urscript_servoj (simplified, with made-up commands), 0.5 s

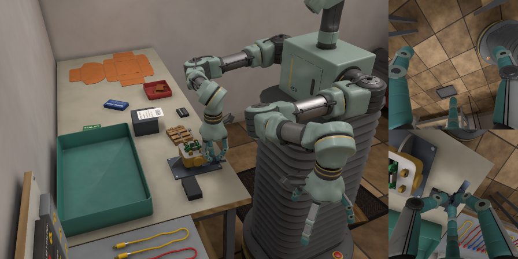R joints 85 10 -80 92 -137 122 140, 492 32 141, 0 1 -100, 19 98 1, 15, tips 0 -20 147, 12 5 148, -12 4 148. L joints 88 -9 69 105 31 142 119, 425 459 217, 0 0 -100, 0 -100 0, 142, tips 0 82 147, 71 -41 147, -71 -41 147. Torso joints 341. Base. Camera 942 894 903, -34 -76 -55, -90 43 -4
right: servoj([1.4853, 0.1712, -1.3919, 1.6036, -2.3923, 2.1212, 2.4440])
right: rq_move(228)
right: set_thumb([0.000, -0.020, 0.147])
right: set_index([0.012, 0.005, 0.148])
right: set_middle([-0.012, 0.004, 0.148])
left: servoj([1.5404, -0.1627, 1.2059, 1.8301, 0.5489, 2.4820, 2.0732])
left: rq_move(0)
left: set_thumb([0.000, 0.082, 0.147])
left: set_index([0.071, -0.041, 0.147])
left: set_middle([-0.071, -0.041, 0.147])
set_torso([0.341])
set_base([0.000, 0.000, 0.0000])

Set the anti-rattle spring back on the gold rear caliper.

right: servoj([1.4910, 0.4985, -1.3924, 1.7654, -2.3119, 2.0826, 2.2329])
right: rq_move(255)
right: set_thumb([0.000, -0.021, 0.147])
right: set_index([-0.005, 0.003, 0.140])
right: set_middle([0.005, 0.002, 0.139])
left: servoj([1.5398, -0.1598, 1.2065, 1.8280, 0.5505, 2.4821, 2.0726])
